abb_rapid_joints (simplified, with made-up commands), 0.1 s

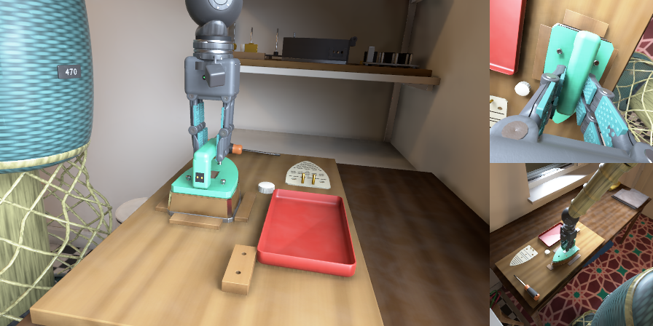R joints 150 -1 19 126 -21 -26 117, 567 -72 122, 1 0 -100, -99 -17 -1, 25. Torso joints 547. Camera 798 -593 280, -29 90 -31, 94 32 5
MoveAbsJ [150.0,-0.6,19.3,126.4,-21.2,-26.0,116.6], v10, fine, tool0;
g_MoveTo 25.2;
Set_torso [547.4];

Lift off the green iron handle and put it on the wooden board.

MoveAbsJ [150.4,-0.5,19.3,126.4,-21.1,-26.4,116.5], v20, fine, tool0;
g_MoveTo 0.0;
